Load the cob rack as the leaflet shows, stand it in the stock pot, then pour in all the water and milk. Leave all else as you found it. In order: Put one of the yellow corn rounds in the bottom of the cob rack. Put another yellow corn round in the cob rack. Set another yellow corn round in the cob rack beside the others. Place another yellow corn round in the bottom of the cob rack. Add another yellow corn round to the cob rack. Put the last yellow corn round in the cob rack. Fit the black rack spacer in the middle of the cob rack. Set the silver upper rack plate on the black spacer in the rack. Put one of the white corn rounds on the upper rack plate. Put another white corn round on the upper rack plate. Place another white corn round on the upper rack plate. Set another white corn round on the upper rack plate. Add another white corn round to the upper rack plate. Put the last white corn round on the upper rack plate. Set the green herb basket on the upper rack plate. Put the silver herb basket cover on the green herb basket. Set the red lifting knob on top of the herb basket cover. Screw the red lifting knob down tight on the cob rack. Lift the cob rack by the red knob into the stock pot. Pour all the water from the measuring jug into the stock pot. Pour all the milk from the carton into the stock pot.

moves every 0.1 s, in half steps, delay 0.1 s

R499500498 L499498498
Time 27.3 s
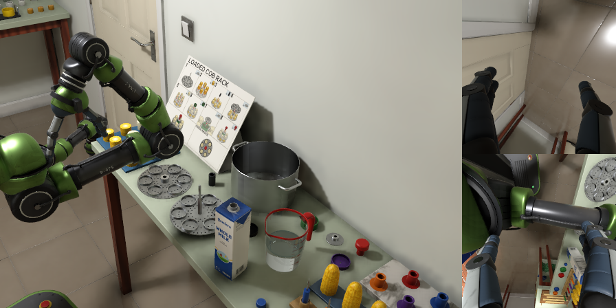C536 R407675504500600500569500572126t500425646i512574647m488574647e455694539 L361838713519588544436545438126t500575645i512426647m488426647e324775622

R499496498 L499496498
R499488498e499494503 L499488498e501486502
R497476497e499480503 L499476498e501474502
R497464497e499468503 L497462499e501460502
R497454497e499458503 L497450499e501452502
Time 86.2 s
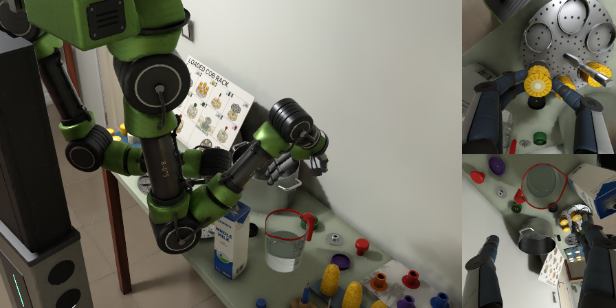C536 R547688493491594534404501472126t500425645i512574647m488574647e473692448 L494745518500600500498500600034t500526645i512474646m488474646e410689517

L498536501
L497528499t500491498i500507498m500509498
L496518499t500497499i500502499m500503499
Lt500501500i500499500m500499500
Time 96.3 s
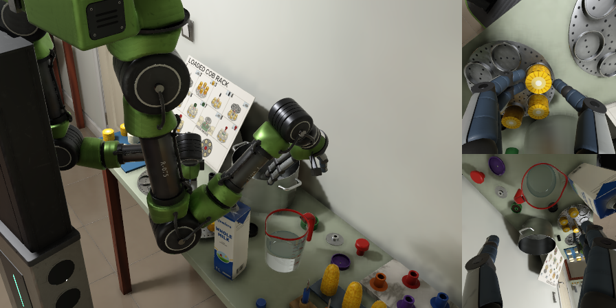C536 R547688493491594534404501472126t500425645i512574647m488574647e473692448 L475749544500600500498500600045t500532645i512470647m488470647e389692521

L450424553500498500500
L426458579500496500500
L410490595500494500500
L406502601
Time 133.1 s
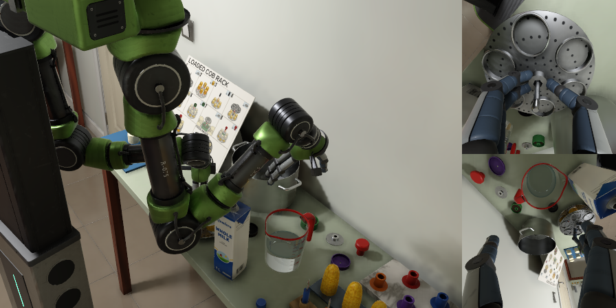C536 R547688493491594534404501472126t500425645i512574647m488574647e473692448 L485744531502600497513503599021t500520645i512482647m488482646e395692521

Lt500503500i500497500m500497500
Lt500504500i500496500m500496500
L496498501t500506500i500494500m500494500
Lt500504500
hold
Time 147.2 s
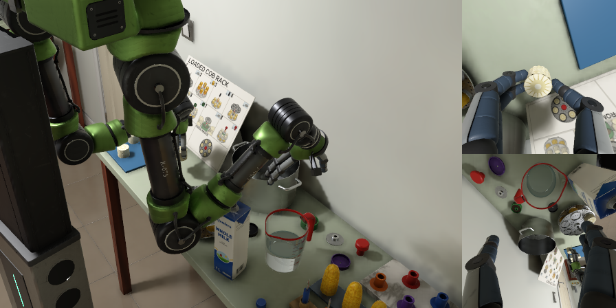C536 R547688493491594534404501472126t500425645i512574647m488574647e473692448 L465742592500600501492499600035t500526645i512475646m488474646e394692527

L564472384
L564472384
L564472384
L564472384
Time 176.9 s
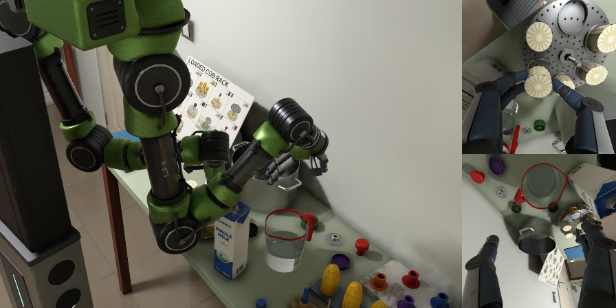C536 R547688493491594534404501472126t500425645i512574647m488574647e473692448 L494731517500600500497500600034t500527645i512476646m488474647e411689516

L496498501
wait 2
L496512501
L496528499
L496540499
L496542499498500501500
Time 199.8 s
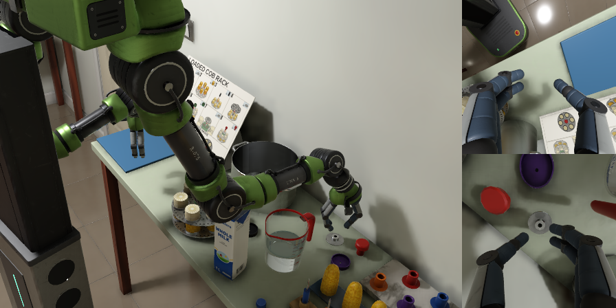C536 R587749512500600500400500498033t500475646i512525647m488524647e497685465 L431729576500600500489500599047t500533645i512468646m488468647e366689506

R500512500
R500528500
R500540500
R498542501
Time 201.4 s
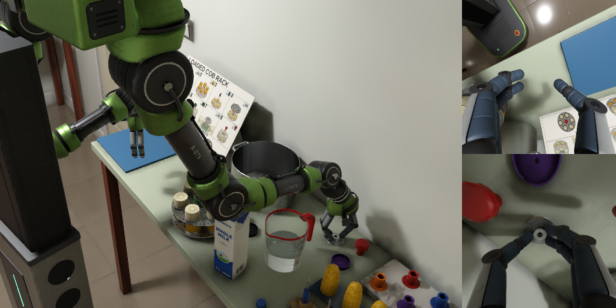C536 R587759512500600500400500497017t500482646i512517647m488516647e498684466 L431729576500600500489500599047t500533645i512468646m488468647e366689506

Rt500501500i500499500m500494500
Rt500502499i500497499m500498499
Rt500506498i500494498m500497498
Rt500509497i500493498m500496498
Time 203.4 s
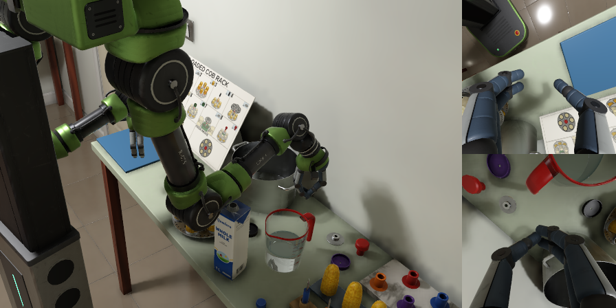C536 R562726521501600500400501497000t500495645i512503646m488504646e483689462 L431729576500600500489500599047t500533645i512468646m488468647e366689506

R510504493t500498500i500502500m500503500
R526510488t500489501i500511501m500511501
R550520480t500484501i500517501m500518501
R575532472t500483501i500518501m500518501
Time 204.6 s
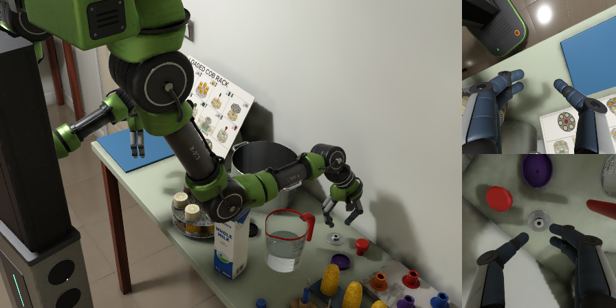C536 R587747512499600500400499497033t500475646i512525647m488525647e497684465 L431729576500600500489500599047t500533645i512468646m488468647e366689506

hold
hold
hold
R498512501502502499500
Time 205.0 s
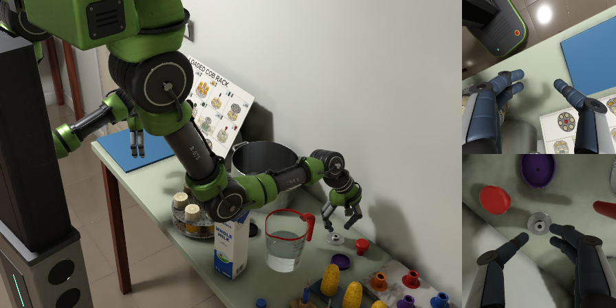C536 R587750512500600500400500497033t500475646i512525647m488525647e497684465 L431729576500600500489500599047t500533645i512468646m488468647e366689506

R498526501
R499538503
R501540502
R500536500
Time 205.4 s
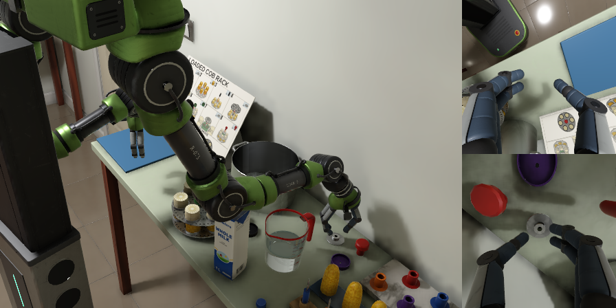C536 R587754513500600500400500498033t500475646i512525647m488525647e498684466 L431729576500600500489500599047t500533645i512468646m488468647e366689506

R497530499
R497518499
hold
hold
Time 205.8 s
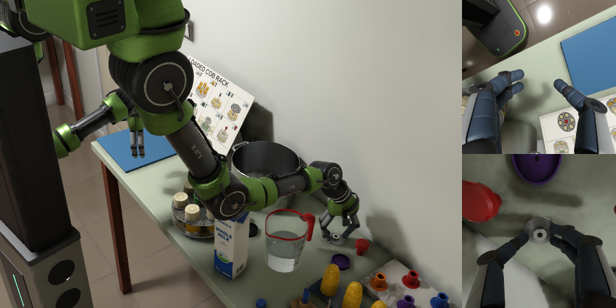C536 R587759513500600500400500498033t500475646i512525647m488525647e499684466 L431729576500600500489500599047t500533645i512468646m488468647e366689506

Rt500505500i500495500m500495500
Rt500506500m500494500
Rt500506500i500494500m500494500
Rt500506500i500494500m500494500
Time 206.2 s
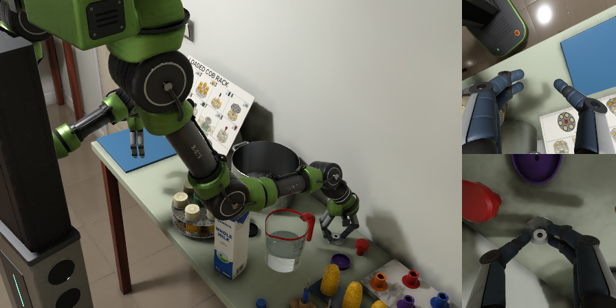C536 R587760513500600500400500498024t500479646i512521647m488520647e499684466 L431729576500600500489500599047t500533645i512468646m488468647e366689506

Rt500506500i500494500m500494500
Rt500506500i500494500m500494500
Rt500501500i500499500m500494500
Rt500500499m500494499
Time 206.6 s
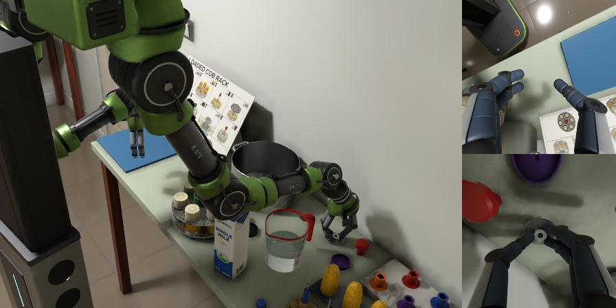C536 R587759513500600500400500498013t500485646i512516648m488514647e499684466 L431729576500600500489500599047t500533645i512468646m488468647e366689506

Rt500505498i500496498m500498499
Rt500509497i500493498m500497498
R500494500t500510497
R500476500m500495498
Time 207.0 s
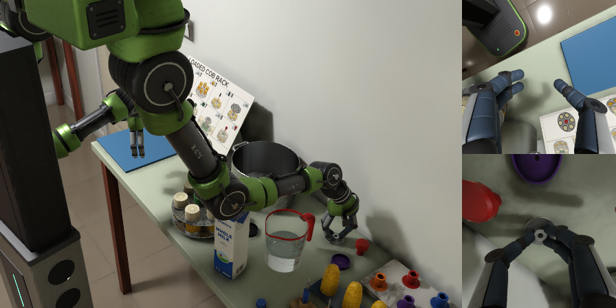C536 R587760513500600500400500498012t500486646i512516647m488513647e499684466 L431729576500600500489500599047t500533645i512468646m488468647e366689506

R500450500i500493498
R497416499t500507498
R494392500
R476380505
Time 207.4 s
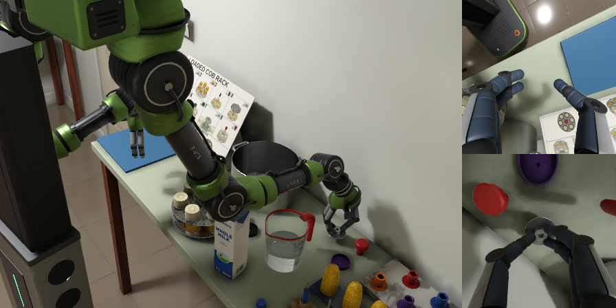C536 R587750513500600501400500498011t500486646i512516647m488513647e498684466 L431729576500600500489500599047t500533645i512468646m488468647e366689506

R454386514t500508497i500492497m500494498
R424410526i500491497m500493497
R402434535t500509496
R385452540m500493497
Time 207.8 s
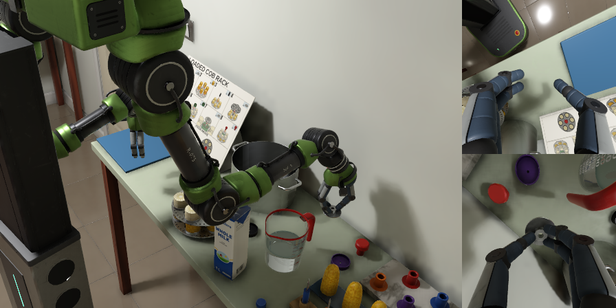C536 R579733516500600501400500498011t500486646i512516647m488513647e493686464 L431729576500600500489500599047t500533645i512468646m488468647e366689506

R379460542
R377462542
R379462542
R379462542
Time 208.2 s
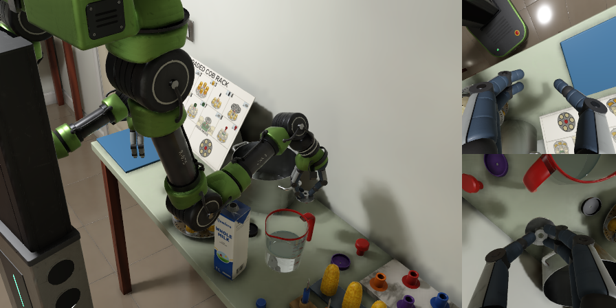C536 R559726523501600500400501498011t500486645i512516647m488513646e483689462 L431729576500600500489500599047t500533645i512468646m488468647e366689506

R379464542
R379464542
R379462542
R379462542
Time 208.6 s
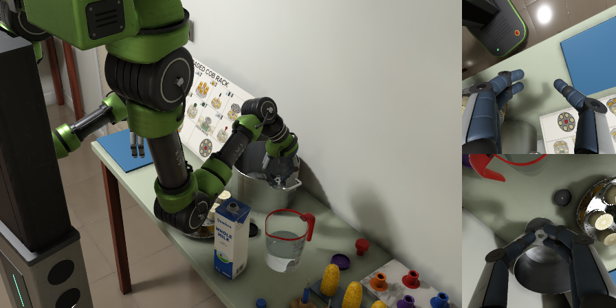C536 R538719530501600500400501498011t500486645i512516647m488513646e476690460 L431729576500600500489500599047t500533645i512468646m488468647e366689506

R378464540
R377472534
R374482525
R375506508
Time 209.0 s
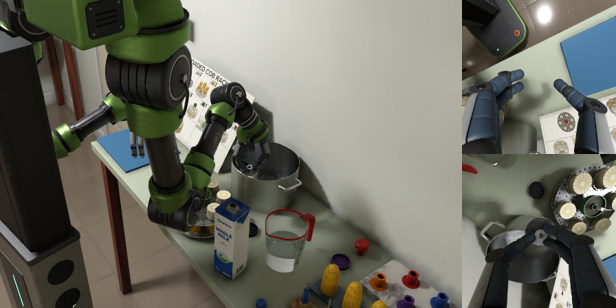C536 R518714537501600500400501498011t500486645i512516647m488513646e472691461 L431729576500600500489500599047t500533645i512468646m488468647e366689506

R377526488
R381542474
R387548468
R405542471
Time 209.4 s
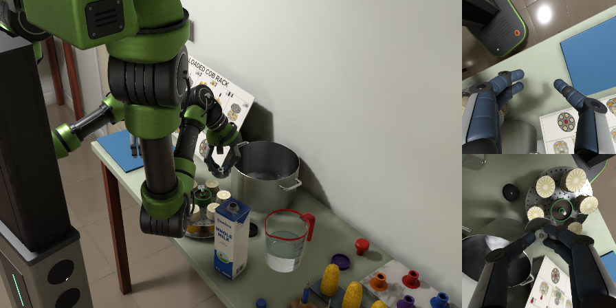C536 R497718535501600500400501498011t500486645i512516647m488513646e467692455 L431729576500600500489500599047t500533645i512468646m488468647e366689506

R428534476
R458518486
R481508493
hold
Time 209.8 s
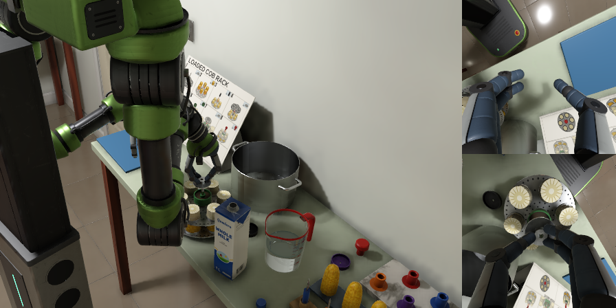C536 R485723531501600500400501498011t500486645i512516647m488513646e466692448 L431729576500600500489500599047t500533645i512468646m488468647e366689506

hold
hold
R503506497497500503500
R505512496495500504500
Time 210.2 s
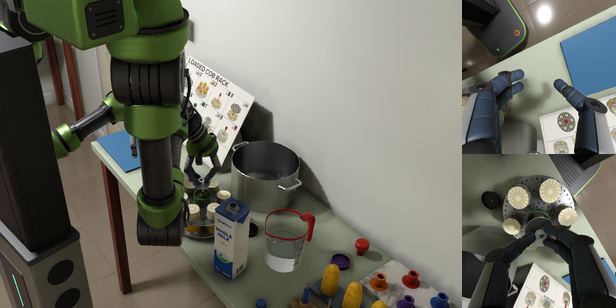C536 R485724532500600500400500498011t500486645i512516647m488513646e466692448 L431729576500600500489500599047t500533645i512468646m488468647e366689506

R506518498495500504500
R504520499496500501500
R501520497
R499522498
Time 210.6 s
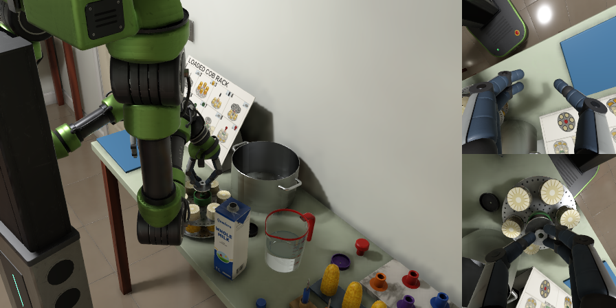C536 R486727531498600497400498498011t500486645i512516647m488513646e466692449 L431729576500600500489500599047t500533645i512468646m488468647e366689506

R499524498i500490497
R497528499
R499526496
R499522496
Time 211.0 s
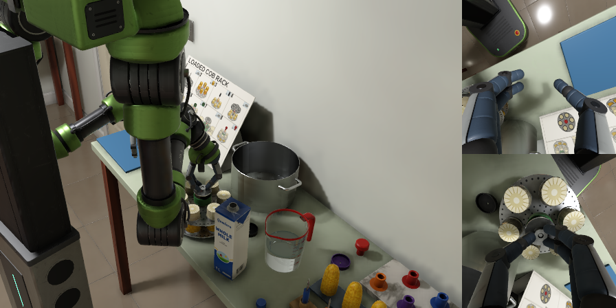C536 R486731531498600497400498498011t500486646i512515647m488513646e466692448 L431729576500600500489500599047t500533645i512468646m488468647e366689506

R499512498
R499506498
hold
hold
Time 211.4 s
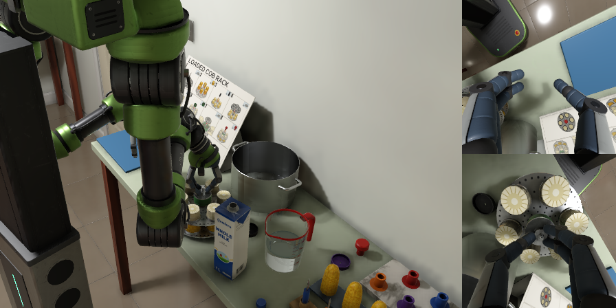C536 R486734531498600497400498498011t500486646i512515647m488513646e466692448 L431729576500600500489500599047t500533645i512468646m488468647e366689506

Rt500507498i500493497m500495498
Rt500502499i500498499m500498499
Rt500499500i500501500m500501500
Rt500498500i500502500m500502500
Rt500497500i500503500m500503500
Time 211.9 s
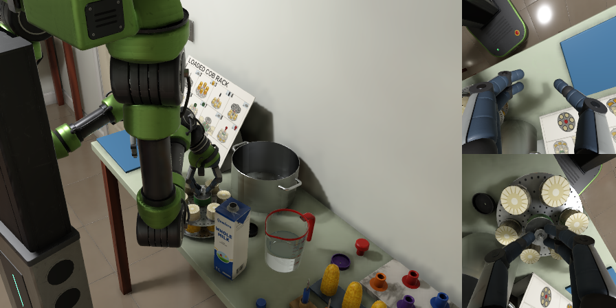C536 R486734531498600497400498498014t500485646i512517647m488514647e466692448 L431729576500600500489500599047t500533645i512468646m488468647e366689506

Rt500496500i500504500m500504500
Rt500492500i500507500m500508500
Rt500494500i500504500m500506500
Ri500502499
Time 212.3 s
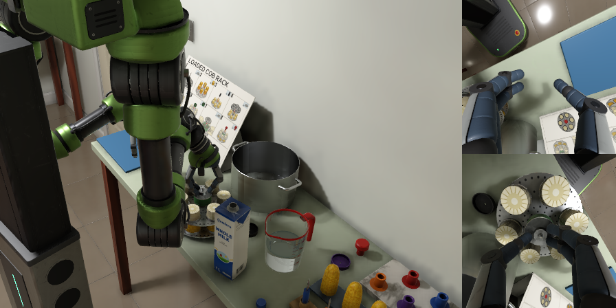C536 R486734531498600497400498498025t500479646i512522647m488520647e466692448 L431729576500600500489500599047t500533645i512468646m488468647e366689506

hold
R499496498
R499476498
R503454497t500496500i500503500m500504500
R527436494t500488500i500511500m500512500
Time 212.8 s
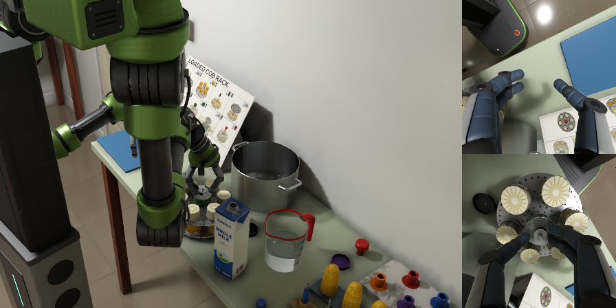C536 R486733531498600497400498498029t500476646i512523646m488522647e466692448 L431729576500600500489500599047t500533645i512468646m488468647e366689506

R558436490
R591460484
R614492481500498500500
R625516478
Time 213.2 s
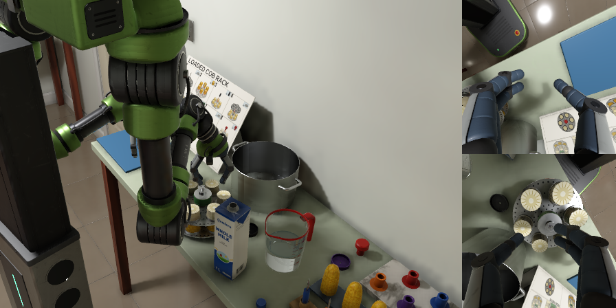C536 R494723530498600497400498498050t500466646i512533647m488533647e466692450 L431729576500600500489500599047t500533645i512468646m488468647e366689506

R629524479501498497500
R629526479
R628526479503498497500
R628526479
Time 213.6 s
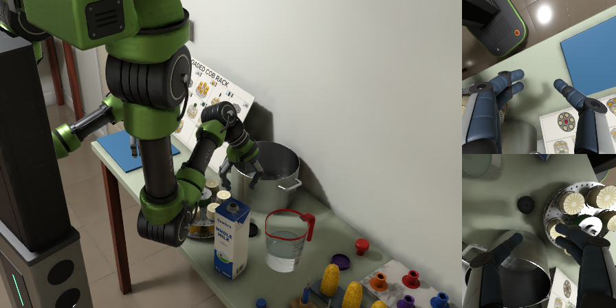C536 R516726527498600497400498497052t500465646i512534646m488534647e468692451 L431729576500600500489500599047t500533645i512468646m488468647e366689506

R628526479501498497500
R629526479501498497500
R629526479
R629526479501498497500
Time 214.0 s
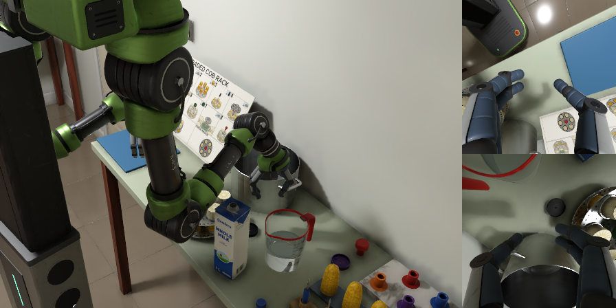C536 R538731524498600498400498496052t500465646i512534646m488534647e473691455 L431729576500600500489500599047t500533645i512468646m488468647e366689506

R628526479
R628526479501498497500
R628526479501498497500
R628524475
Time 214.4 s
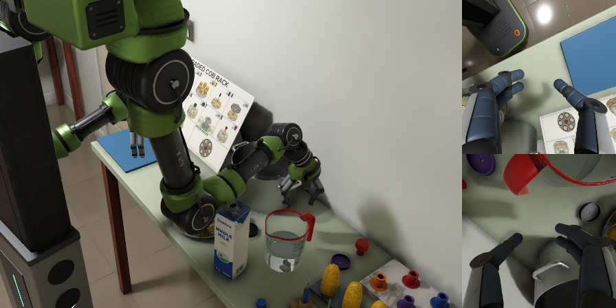C536 R560735521498600499400498495052t500465646i512534646m488534647e482689461 L431729576500600500489500599047t500533645i512468646m488468647e366689506

R624524468501498497500
R617522453501498497500
R610520437
R603518422501498497500
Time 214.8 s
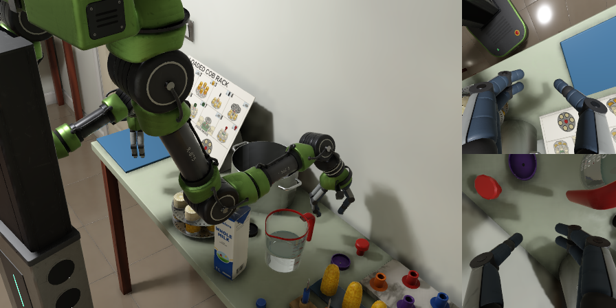C536 R582740516499600499400499494052t500465646i512534646m488534647e494685465 L431729576500600500489500599047t500533645i512468646m488468647e366689506

R595516416
R577512426501498497500
R558508444
R532504467
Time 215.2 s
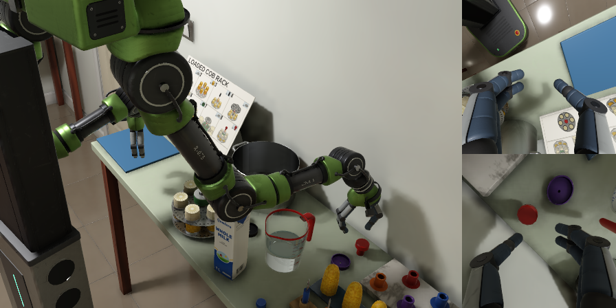C536 R599743503499600500400499493052t500465646i512534646m488534647e504682464 L431729576500600500489500599047t500533645i512468646m488468647e366689506

hold
R501498496
hold
hold
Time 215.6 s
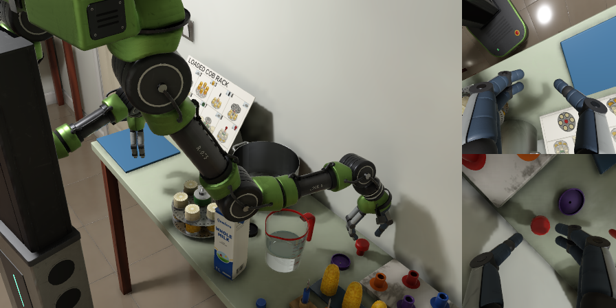C536 R603744499500600500400500492052t500465646i512534646m488534647e506681463 L431729576500600500489500599047t500533645i512468646m488468647e366689506

R498512501
R498526501
R496538501
R496540499
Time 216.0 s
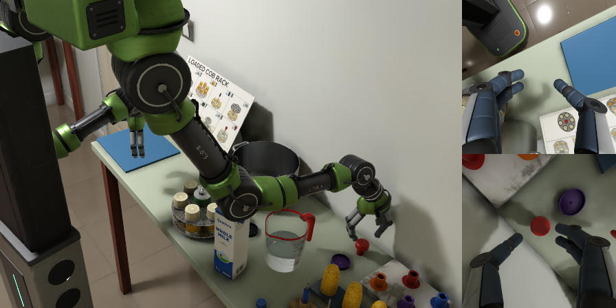C536 R603746499500600500400500492052t500465646i512534646m488534647e507681463 L431729576500600500489500599047t500533645i512468646m488468647e366689506

R496536499
R496530499
R497518499
hold
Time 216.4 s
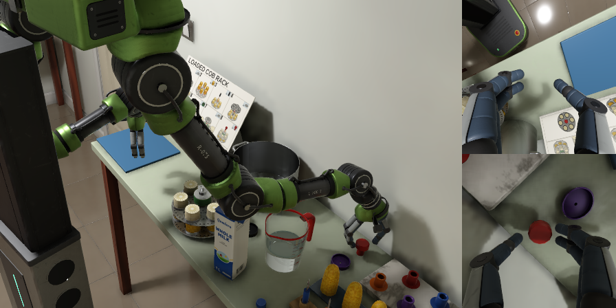C536 R603752499500600500400500492052t500465646i512534646m488534647e507680463 L431729576500600500489500599047t500533645i512468646m488468647e366689506

hold
Rt500505500i500496500m500496500
Rt500506500i500495500m500495500
Ri500495500m500495500
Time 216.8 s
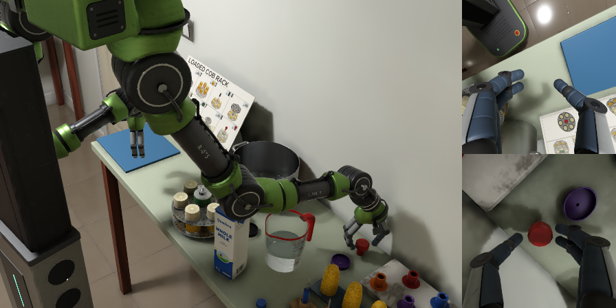C536 R603754499500600500400500492051t500466646i512533647m488533647e508680463 L431729576500600500489500599047t500533645i512468646m488468647e366689506

Rt500506500i500495500m500495500
Rt500506500i500495500m500495500
Rt500506500i500495500m500495500
Rt500503500i500495500m500495500
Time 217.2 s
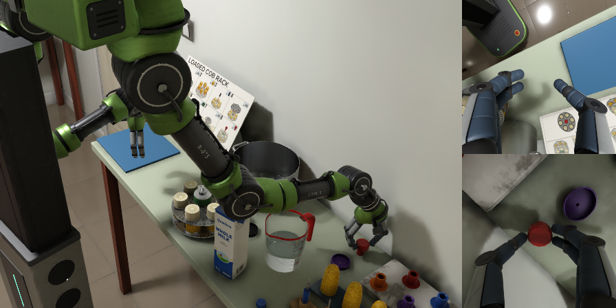C536 R603754499500600500400500492037t500473646i512527647m488527647e508680463 L431729576500600500489500599047t500533645i512468646m488468647e366689506

Rt500500499i500500499m500495500
Rt500506498i500497499m500497499
Rt500516495i500490497m500492497
Rt500523492i500484496m500486495
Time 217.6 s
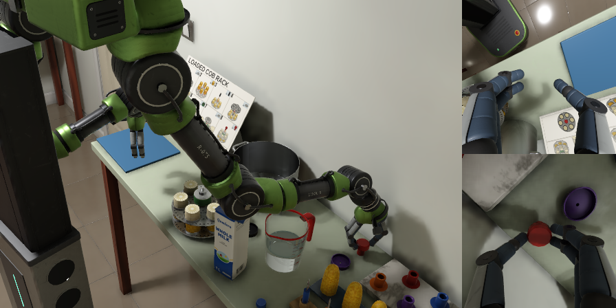C536 R603754499500600500400500492034t500474646i512526646m488524647e508680463 L431729576500600500489500599047t500533645i512468646m488468647e366689506

Rt500518494i500485496m500487496
R497494499t500516494
R497474499
R498450501
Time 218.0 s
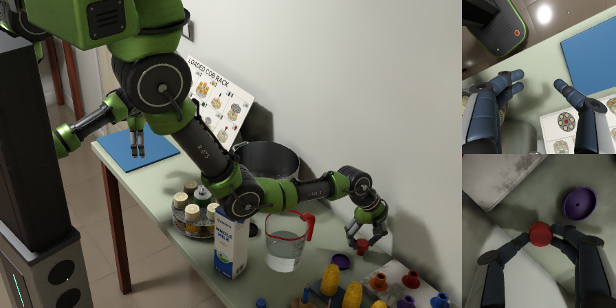C536 R603753499500600500400500492031t500477645i512526646m488524646e507680463 L431729576500600500489500599047t500533645i512468646m488468647e366689506

R498414501
R494390502
R474380510500494500500
R450390520500488500500t500518494i500483495m500485495
